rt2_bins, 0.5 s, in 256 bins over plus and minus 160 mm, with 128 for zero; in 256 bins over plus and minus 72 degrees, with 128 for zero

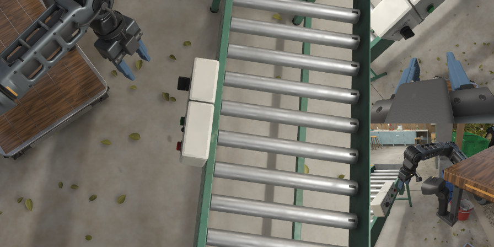R 722 244 1097, 41 15 -90, 29 -96 -3, 50. Camera 1087 38 2033, -18 22 -96, 61 79 6

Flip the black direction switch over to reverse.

0 160 129 83 132 96 148 118
